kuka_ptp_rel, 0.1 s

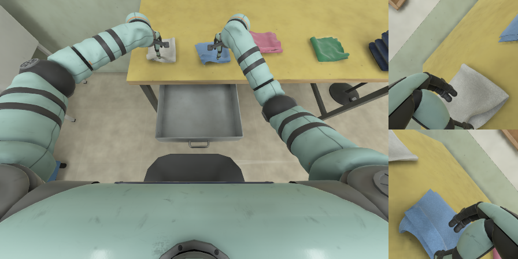R joints 55 15 -20 70 37 -82 48, 671 -109 856, 8 1 -100, 99 11 8, 43, tips 13 12 104, 18 67 105, 3 67 105. L joints 71 40 -63 72 58 -65 73, 679 164 856, 9 0 -100, -100 0 -9, 50, tips 13 -8 105, 18 -70 106, 3 -70 105. Torso joints 228. Base. Head 0 63. Camera 128 0 1323, 32 0 -95, 0 -100 0

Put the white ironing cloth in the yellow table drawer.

R: PTP_REL {A1 -0.20, A2 -0.10, A3 -0.29, A4 -0.54, A5 -0.45, A6 0.94, A7 -0.19}
R: GRIP(43.7)
L: PTP_REL {A1 -0.33, A2 -0.32, A3 -0.10, A4 -0.54, A5 -0.53, A6 0.63, A7 -0.19}
L: GRIP(49.7)
